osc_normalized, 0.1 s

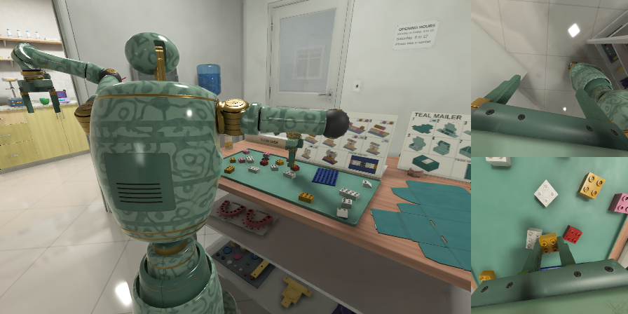R 349 -486 64, -1 0 -100, 93 -36 -1, 30. L 252 580 335, 0 0 -100, 0 -100 0, 110. Base. Camera -642 -295 453, 94 7 -34, 7 -100 -2

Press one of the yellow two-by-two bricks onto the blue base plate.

[-0.002, -0.048, 0.002, 0.003, 0.000, -0.112, 1.00, 0.000, 0.000, 0.000, 0.000, 0.000, 0.000, -1.00, 0.000, 0.000, 0.000]
